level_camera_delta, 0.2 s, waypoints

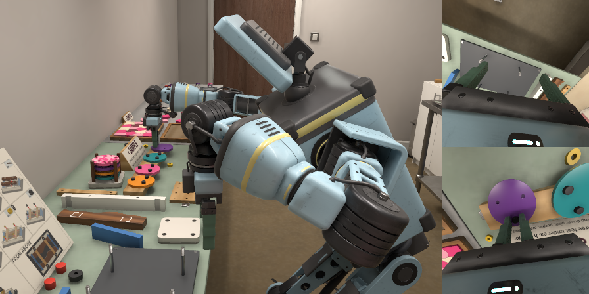R -265 553 1683, 1 100 1, -5 1 -100, 17. L -21 402 719, 0 100 0, 10 0 -100, 110. Base. Camera 604, 0 32 95, 100 -2 0

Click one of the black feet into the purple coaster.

R500500500499499501508 L500501500501500500500 B501501500
